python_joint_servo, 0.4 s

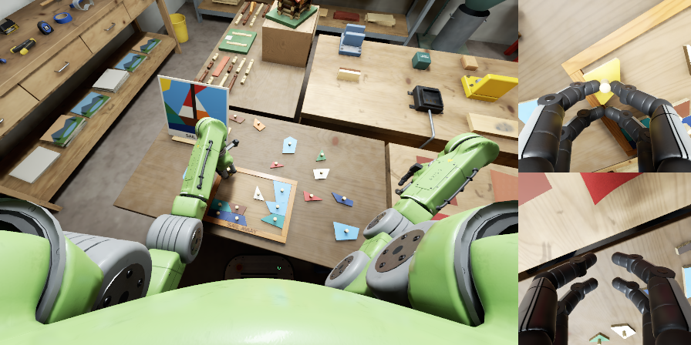R joints 49 -4 63 48 130 135 -64, 382 -538 111, 0 0 -100, -81 58 0, 17, tips 18 -17 146, 18 17 147, -18 17 146, -18 -17 146. L joints -8 -25 82 40 41 -119 93, 475 142 70, 0 -1 -100, -71 -70 1, 9, tips 18 13 146, 18 -12 146, -18 -7 144, -18 8 144. Torso joints 810. Base. Head 0 62. Camera 98 -1 778, 47 0 -88, 0 -100 0
right.servo_j([0.848, -0.072, 1.092, 0.839, 2.262, 2.358, -1.110])
right.gripper.move(0.017)
right.move_thumb(0.018, -0.017, 0.146)
right.move_index(0.018, 0.017, 0.147)
right.move_middle(-0.018, 0.017, 0.146)
right.move_ring(-0.018, -0.017, 0.146)
left.servo_j([-0.133, -0.433, 1.428, 0.693, 0.716, -2.083, 1.616])
left.gripper.move(0.009)
left.move_thumb(0.018, 0.013, 0.146)
left.move_index(0.018, -0.012, 0.146)
left.move_middle(-0.018, -0.007, 0.144)
left.move_ring(-0.018, 0.008, 0.144)
torso.move(0.810)
base.move(0.000, 0.000, 0.000)
head.move(0.005, 1.081)

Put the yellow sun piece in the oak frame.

right.move_thumb(0.018, -0.016, 0.146)
right.move_index(0.018, 0.017, 0.146)
right.move_ring(-0.018, -0.016, 0.146)
left.servo_j([-0.122, -0.418, 1.412, 0.689, 0.696, -2.066, 1.612])
left.gripper.move(0.000)
left.move_thumb(0.018, 0.009, 0.144)
left.move_index(0.018, -0.006, 0.144)
left.move_middle(-0.018, -0.006, 0.144)
left.move_ring(-0.018, 0.007, 0.144)
head.move(0.007, 1.079)
